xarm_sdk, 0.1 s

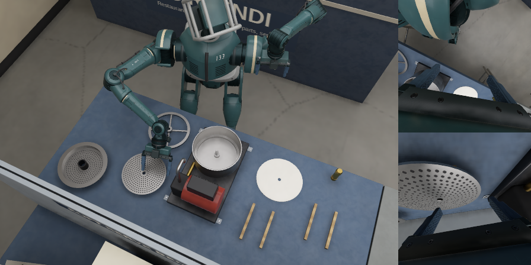R 615 -185 56, 70 -8 -71, 10 99 -1, 110. L 197 292 308, 0 0 -100, 0 100 0, 110. Base. Camera 1179 152 1509, -47 -10 -88, -13 99 -4
right.set_servo_cartesian([614.7, -184.8, 56.5, -179.2, 45.0, 174.6])
right.set_gripper_position(850)
left.set_servo_cartesian([197.0, 292.4, 307.6, -180.0, 0.0, 180.0])
left.set_gripper_position(850)
base.move(0.0, 0.0, 0.0)

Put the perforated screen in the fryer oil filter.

right.set_servo_cartesian([624.3, -186.7, 35.9, -178.6, 45.1, 175.1])
left.set_servo_cartesian([196.6, 292.3, 307.8, -180.0, 0.0, 180.0])
base.move(0.0, 0.1, 0.0)
